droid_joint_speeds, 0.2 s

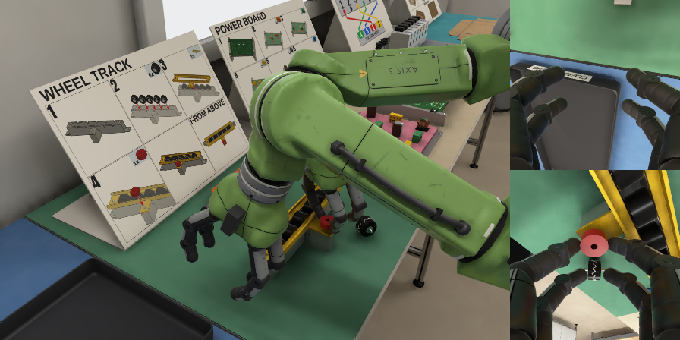R joints -23 6 62 20 129 127 -158, 487 -51 66, -18 -19 -96, 72 -70 0, 25, tips 18 -21 147, 18 20 147, -18 16 147, -18 -16 147. L joints -4 19 -4 100 142 115 132, 599 165 108, 36 -2 -93, -91 23 -36, 60, tips 18 38 146, 18 -38 147, -18 -38 146, -18 38 146. Torso joints 770. Base. Camera 407 569 528, 29 -80 -52, -94 -34 0

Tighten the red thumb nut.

[0.16, 0.11, -0.29, 0.27, 0.20, 0.28, 1.32, 0.94, 0.000, 0.044, -0.017, 0.000, -0.064, -0.022, 0.000, -0.050, -0.025, 0.000, 0.052, -0.025, 0.00, 0.00, 0.00, 0.00, 0.00, 0.00, 0.00, 0.52, 0.000, 0.000, 0.000, 0.000, 0.000, 0.000, 0.000, 0.000, 0.000, 0.000, 0.000, 0.000, 0.000, 0.000, 0.000, 0.00]
